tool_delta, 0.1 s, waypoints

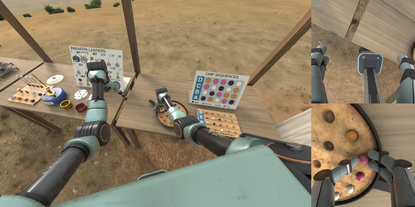R 41 755 493, 0 100 0, -98 0 18, 18, tips 0 -18 145, 12 17 146, -12 17 146. L -282 527 446, 0 100 0, 97 0 24, 126, tips 0 75 145, 12 -74 147, -12 -74 147. Base. Camera 793, 0 79 61, 100 0 0

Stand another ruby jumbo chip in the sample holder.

R500500500500500499492t500504500i500496500m500496500 L500500500500500500500 B499500500
